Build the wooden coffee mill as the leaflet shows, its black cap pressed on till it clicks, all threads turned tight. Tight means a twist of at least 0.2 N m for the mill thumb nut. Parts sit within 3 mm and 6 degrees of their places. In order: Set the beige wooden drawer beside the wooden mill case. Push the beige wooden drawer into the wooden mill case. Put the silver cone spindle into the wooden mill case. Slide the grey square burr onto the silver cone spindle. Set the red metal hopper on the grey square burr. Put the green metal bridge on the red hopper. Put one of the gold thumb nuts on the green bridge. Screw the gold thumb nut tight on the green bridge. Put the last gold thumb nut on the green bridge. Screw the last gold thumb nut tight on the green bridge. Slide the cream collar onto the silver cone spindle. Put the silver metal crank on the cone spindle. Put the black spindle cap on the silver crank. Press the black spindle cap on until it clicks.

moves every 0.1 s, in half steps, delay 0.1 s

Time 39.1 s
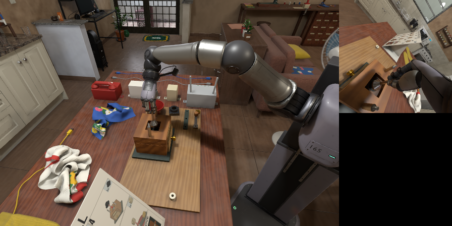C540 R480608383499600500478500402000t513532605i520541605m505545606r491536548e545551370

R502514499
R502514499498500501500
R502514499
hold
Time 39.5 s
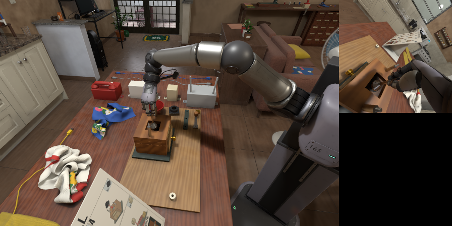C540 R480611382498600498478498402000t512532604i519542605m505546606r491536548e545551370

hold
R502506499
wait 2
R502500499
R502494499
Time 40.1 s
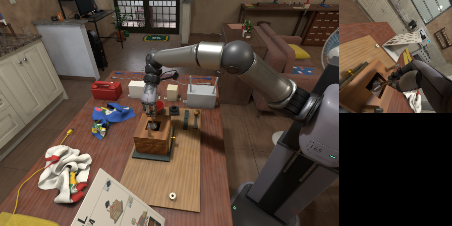C540 R480612382497600497478497402000t512532604i519542606m505545606r491536548e545551371

R502488499
R502484499
hold
hold
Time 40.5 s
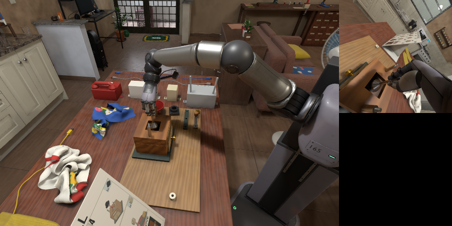C540 R480611382498600497478497402000t512532604i519542606m505546606r491536548e545551371

hold
hold
hold
hold
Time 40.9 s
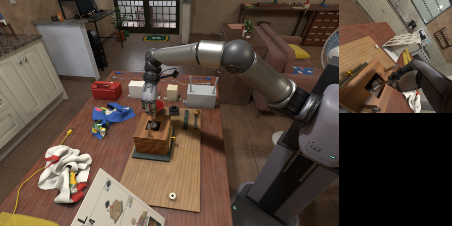C540 R480610382498600497478497402000t512532604i519542606m505546606r491536548e545551371

hold
R504498500499500503500
R504500500500500504500
R504502500498500505500
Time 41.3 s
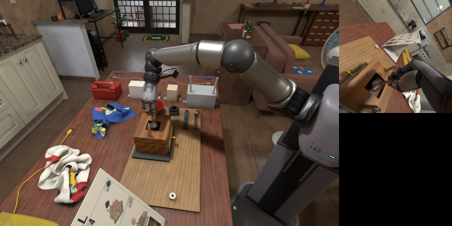C540 R480610382497600497478497403000t512532604i519542606m505546606r491536548e545551371

R504504500498500505500
R504504498
R504506498499500503500
R504510498499500503500
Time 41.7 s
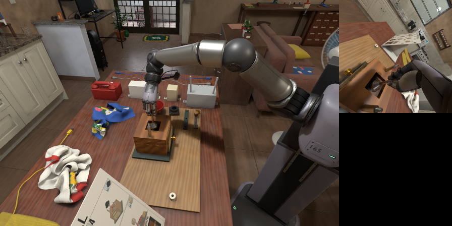C540 R480612383494600496478495403000t512532604i519542606m505546606r491536548e546550371

R502512499
R502508499
hold
hold
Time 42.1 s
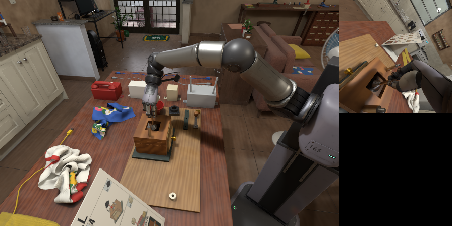C540 R480613382493600496478495403000t512532604i519542606m505545606r491536548e546550371

Rt499505498m500495497
R502500499t500502499m500498499
Rt500499500i500501500m500501500
Rt500498500i500502500m500502500
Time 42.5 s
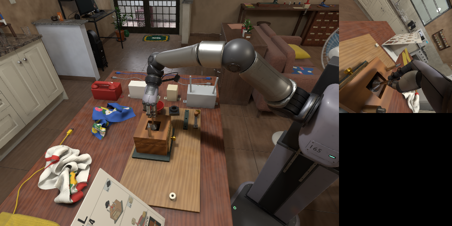C540 R480614382493600496478495403000t512531604i519542606m505546606r491536548e546550371

Rt500497500i500504500m500503500
Rt500496500i500505501m500504500
Rt500489500i499517500m500512499r500499503
Rt500481500i500522499m500518499r500498505
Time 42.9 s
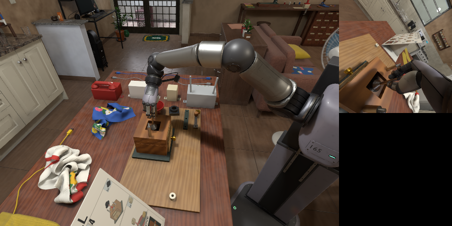C540 R480614382493600496478495403008t512528604i519547606m505550606r491536548e546550371

Rt500476500i500524499m500523500r500498505
Rt500483500i501518500m500517500r500499504
Rr500500503
hold
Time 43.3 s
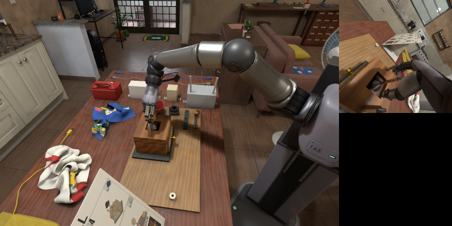C540 R480614382493600496478495403057t512505605i520573606m505574605r491534554e546550371

hold
hold
R504494498
R504474498e503498496
R503450501e508492498
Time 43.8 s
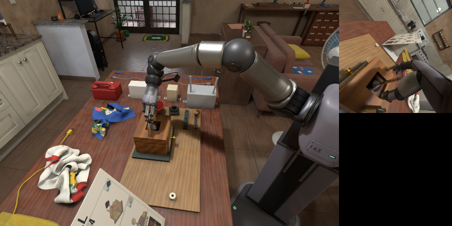C540 R480613382493600496478495403060t512503605i520575606m505576605r491534555e546550371

R504426503500504500500e514482502
R507414510497510499500e519476506
R512430523494526497500
R518456538492544493500
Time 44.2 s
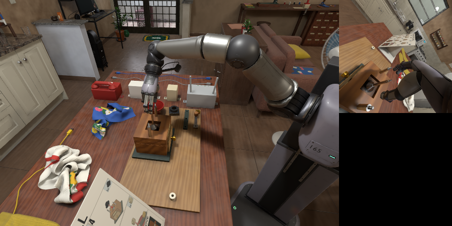C540 R481601384493600496474494404060t512503605i520575606m505576605r491534555e548547371

R522480552490558489500
R525490557488564490500
R526496559487568489500e519484497
R526498559487568489500e514488493
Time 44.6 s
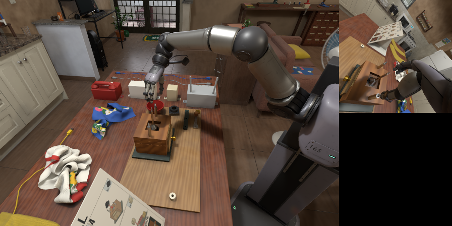C540 R484597391496600491447491415060t512503605i520575606m505576605r491534555e553543372

R526498559487568489500e511490490
R525498561488568490500e511490492
R527498560488568490500e511492490
R527500560488568490500e508496489
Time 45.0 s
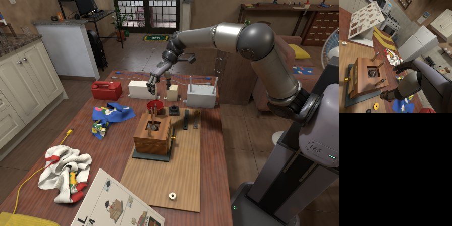C540 R488597401498599484417490445060t512503605i520575606m505576605r491534555e555540370

R526500559487568489500e502498487
R526500559487568489500e500502487
R526502559487568489500
R526512559488566490500
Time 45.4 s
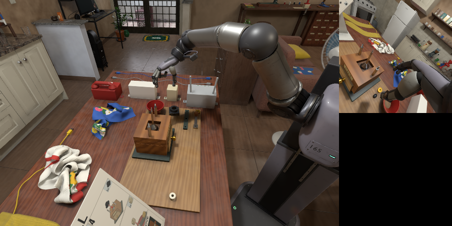C540 R493597413496597477401494490060t512503605i520575606m505576605r491534555e556540368

R526536554490562494500
R525566552489560497500e479518499
R525594548489556501500e472524508
R524610546488554504500e469526518
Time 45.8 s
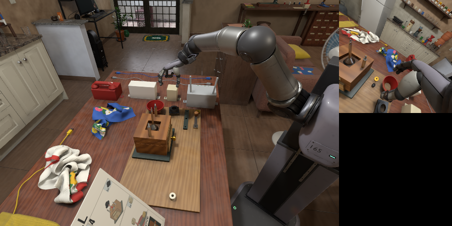C540 R497605423490595472404498528060t512503605i520575606m505576605r491534555e555541367

R524616546490554503500e467528528
R523618544490554503500e467532535
R524616542491552505500e464538539
R522610538491548505500
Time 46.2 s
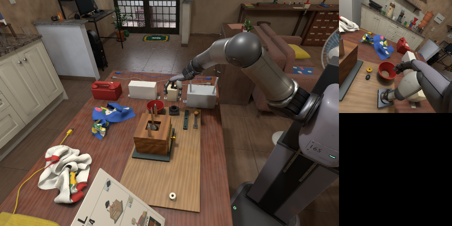C540 R500625431478593471418499557060t512503605i520575606m505576605r491534555e549546371

R517590529493536504500
R512568519496522502500
R506540508498510501500
R503518501500504500500
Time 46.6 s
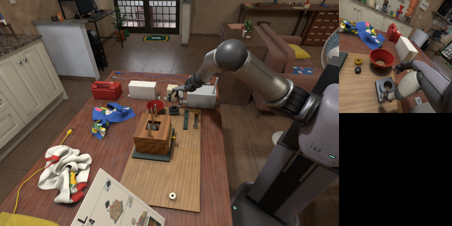C540 R503641436470591472432500573060t512503605i520575606m505576605r491534555e544553378

hold
hold
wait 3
R501510497
R501522497
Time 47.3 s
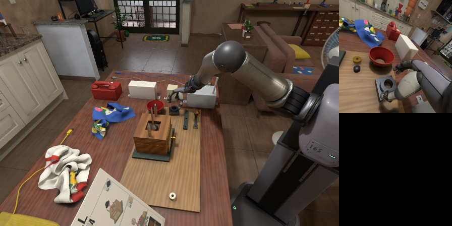C540 R503642436470591473432500574060t512503605i520575606m505576605r491534555e543554378

R501532497
R502530499
R502520499
hold
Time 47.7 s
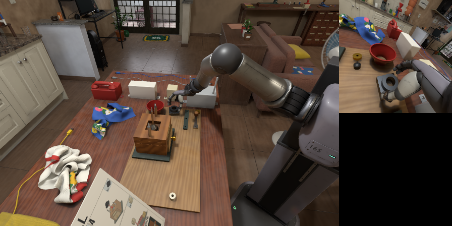C540 R503647436470591473432500574060t512503605i520575606m505576605r491534555e541557380

hold
hold
Rt501504500i500497500m500496500
Rt501505500m500495500
Rt500505500i500497500m500495500
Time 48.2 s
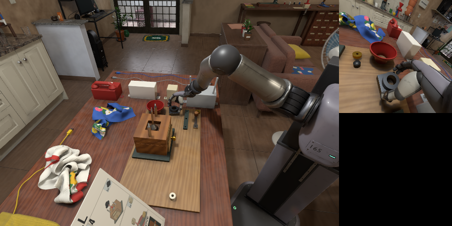C540 R503648436470591473432500574059t512504605i520575606m505575605r491534555e541557381

R501498497t500505500i500496500m500495500
Rt500504500m500495500
Rt500504500i500496500m500495500
Rt500504500i500496500m500495500
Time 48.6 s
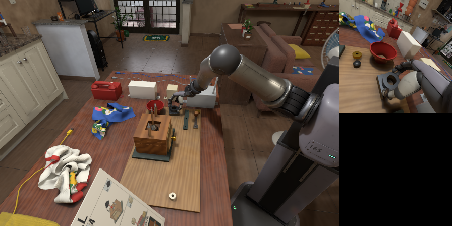C540 R503648436470591473432500574047t513510605i520570606m505568605r491534555e541557380

Rt500504500i500496500m500495500
Rt500504500i500495500m500495500
Rt500499500i500495500m500501500
Ri500494500m500501500
Rt500505499i500498499m500497499
Rt500512499i499495499m500493499r500500498
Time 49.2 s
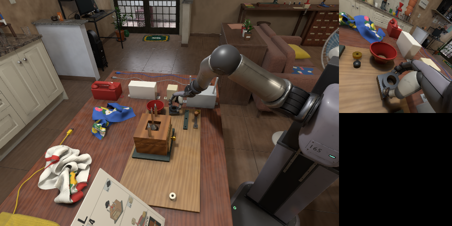C540 R502648436470591473432500574038t513513604i520564606m505564605r491534555e541557380

Rt501513498i499494498
R502494499r500500497
R501476497t500512498i499492499m500493498
R500450496500498500500r500500498
R494416485500488500500t501514498m500492498r500500498
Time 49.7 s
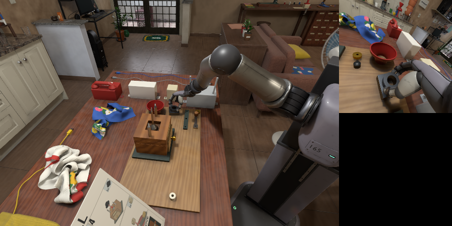C540 R502647436470592472432500574037t512514604i520563605m506563605r491534552e541557380

R490392472498480501500t502516497i499491499m499491498r500500498
R486378464499474503500t502518496i499491498r500500498
R486374460501470502500r500501498
R483372459500470500500r500501498
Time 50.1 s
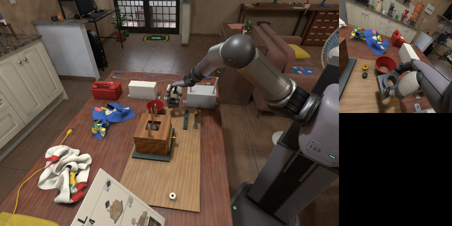C540 R500629432473591469424500565036t512514604i520562605m505563605r491534550e547548374

R483372459500468500500r500501498e540466464
R483374459500468500500
R484378456500468500500
R482398453500464500500
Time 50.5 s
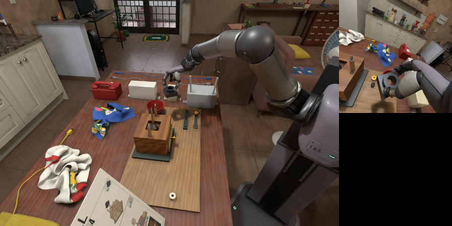C540 R497607424480591465413500549036t512514604i520562605m505563605r491535547e555541368

R478420446500460500500
R473452440500454500500e505494504
R468474431500450500500e496500509
R468488426498446501500e490504512
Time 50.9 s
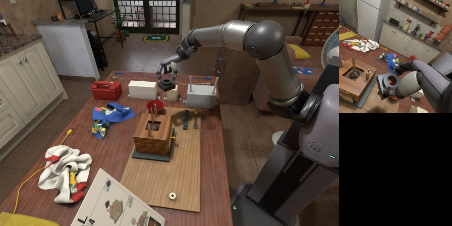C540 R493595415490592461403500526036t512514604i520562605m505563605r491535547e559538366

R467492425498444501500
R468492426499444503500
R468490426501446502500
R470490425501446502500
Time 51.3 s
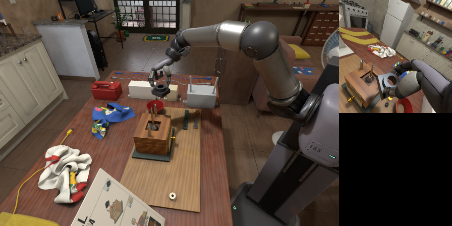C540 R487594402503591460400500492036t512514604i520562605m505563605r491535547e557539369

R470490425500446500500e476522515
R471492427498446501500e472526515
R471494432498450501500
R478498446498462501500
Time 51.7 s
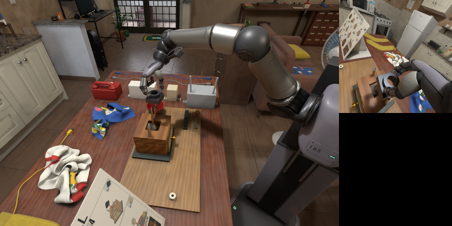C540 R482593389516591463408500460036t512514604i520562605m505563605r491535547e553542371

R487504462500474500500
R496504479500486500500t502517497m501490497r500501499
R500500491
hold
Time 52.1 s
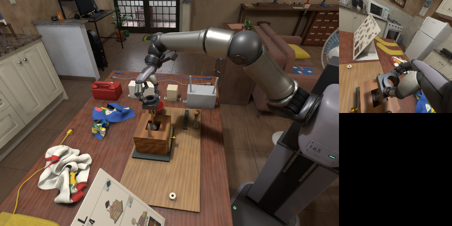C540 R479594383522591466415500447036t512514604i520562605m505563605r491535547e550545372

hold
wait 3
R504500498502502504500
R505506497505504504500
R504516495
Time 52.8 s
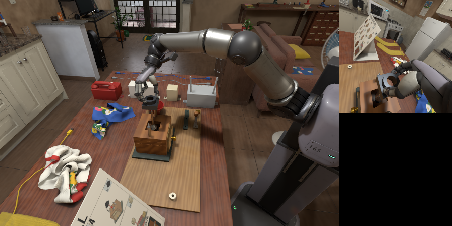C540 R479594383521591466415500447036t512514604i520562605m506563605r491536546e550545372

R504528495503504501500
R502550499499502498500
R501566502496502497500e478524505
R499578503493500495500t503518497m499491497e472532510
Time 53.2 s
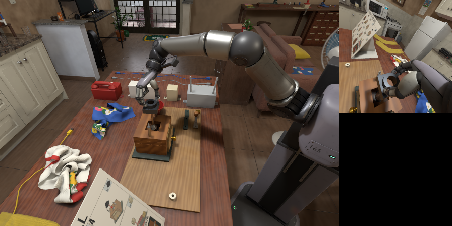C540 R479600382520592467414500449036t512514604i520562605m506563605r491536546e550546371

R499580503493500495500
R501570502493500495500
R504556503
R503532501497500499500
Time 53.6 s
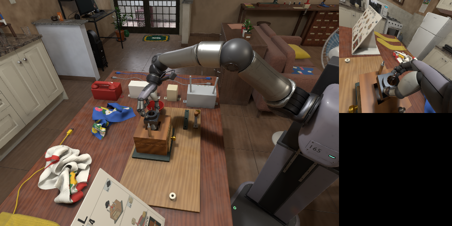C540 R479614383523590463414500449036t513514605i520562605m505562605r491536546e545551373

hold
hold
hold
hold
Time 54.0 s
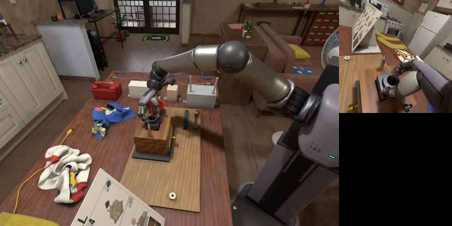C540 R479618383523589462414500448036t513514605i519562605m505562605r491536546e544553374

hold
hold
hold
R504496500
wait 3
R504496498499496498500
R505500497501494497500t501518496i500492499
R505502497
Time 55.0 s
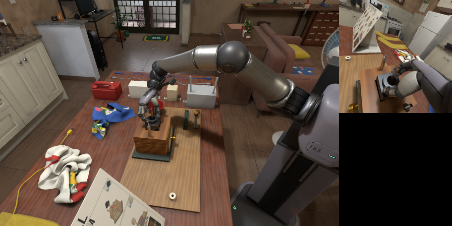C540 R479618383524589462415501448036t513514605i520562605m505562605r491536546e544553374

R504504498
R504502498
R503502501
hold
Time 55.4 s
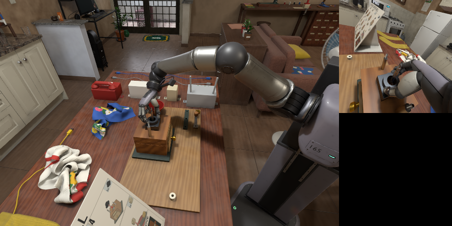C540 R479620383525589463416502446036t512514605i520562606m505563605r491536546e543553375

R501498502
R501496502
R501496502
R503498501504500503500
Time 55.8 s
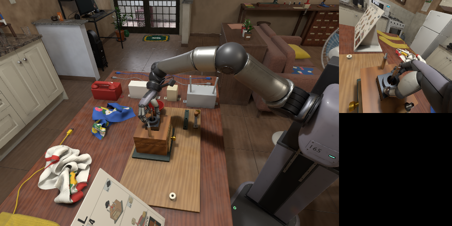C540 R479620383525589463416502446036t512514605i520562606m505563605r491536546e543554375

R504498498507500505500
R507500496509500509500
R506500495511500508500
R507504496
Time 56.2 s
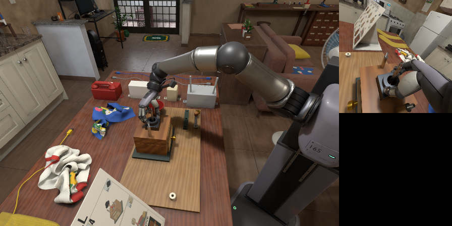C540 R479621383522591466416501446036t513514605i520562606m505563605r491536546e544553374

R504506498
R504512498501498502500e495508496
R504514498
R504512498
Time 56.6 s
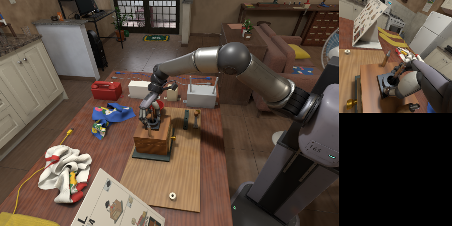C540 R480623383521593469416501446036t513514605i520562606m505563605r491536546e544553372

R504506498
hold
hold
hold
